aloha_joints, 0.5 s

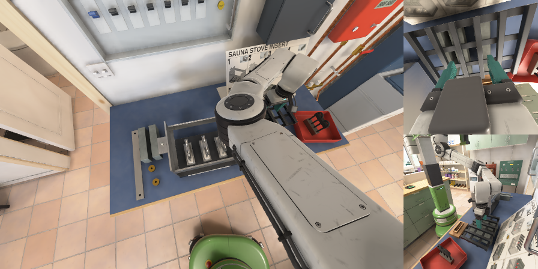R joints -27 65 88 66 -66 -82 -57, 877 -111 116, 0 0 -100, 29 -96 0, 74. Torso joints 533. Camera 502 197 650, 41 1 -91, 3 -100 0
[-0.470, 1.141, 1.532, 1.150, -1.158, -1.431, -0.992, 0.79, 0.533]

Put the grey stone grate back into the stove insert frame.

[-0.448, 1.090, 1.535, 1.075, -1.122, -1.376, -0.954, 0.79, 0.533]
